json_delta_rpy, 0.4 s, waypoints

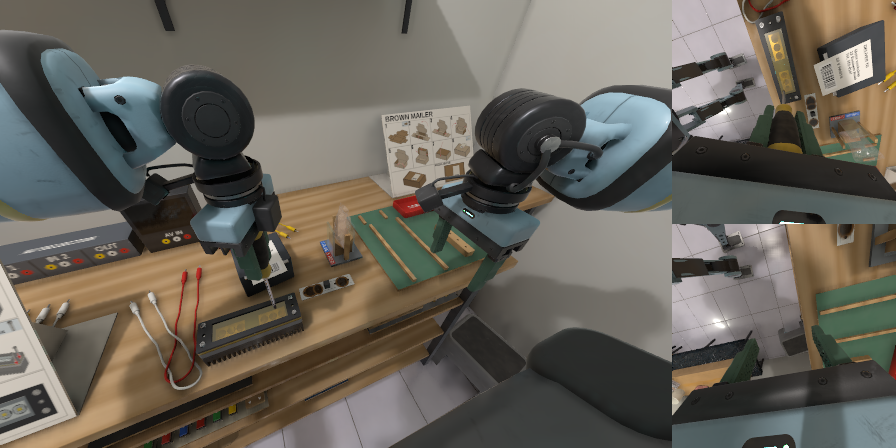R 350 -301 191, -1 0 -100, 100 0 -1, 75. L 447 -3 213, 0 0 -100, 88 -47 0, 29. Base. Head -21 39. Camera 194 -31 471, 72 -28 -63, -36 -93 0

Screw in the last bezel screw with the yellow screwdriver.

{"right": {"position": {"x": -0.5, "y": 1.0, "z": 1.0}, "rotation": {"roll": 0.3, "pitch": 0.1, "yaw": -0.8}}, "left": {"position": {"x": 5.1, "y": 40.9, "z": 0.0}, "rotation": {"roll": 0.3, "pitch": 0.1, "yaw": 51.6}, "grip": 0.00}, "base": {"forward": 0.1, "left": -0.1, "turn_left": 0.0}, "head": {"pan": -0.1, "tilt": -0.2}}
